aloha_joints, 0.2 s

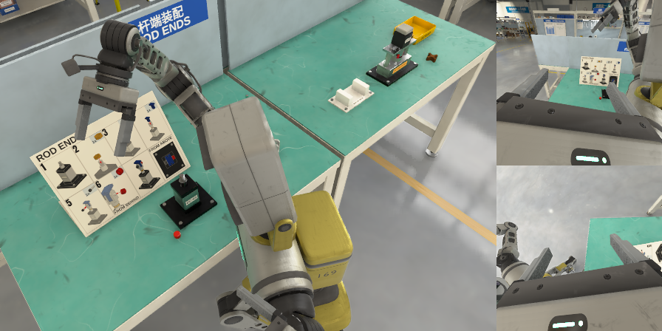R joints 132 51 -66 91 -56 98 20, 358 -175 524, 40 55 -73, 70 -70 -14, 110. L joints 54 58 47 143 -54 86 25, 186 204 457, 60 -80 -7, -79 -58 -20, 110. Torso joints 352. Base. Camera 177 437 1100, -13 -63 -76, -97 22 -2
[0.949, 1.020, 0.820, 2.499, -0.939, 1.508, 0.438, 1.00, 2.302, 0.893, -1.146, 1.587, -0.981, 1.717, 0.351, 1.00, 0.352, 0.000, 0.000, 0.000]

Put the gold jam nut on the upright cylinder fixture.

[0.949, 1.021, 0.818, 2.500, -0.941, 1.507, 0.438, 1.00, 2.300, 0.894, -1.147, 1.587, -0.982, 1.716, 0.349, 1.00, 0.352, -0.001, 0.000, -0.023]
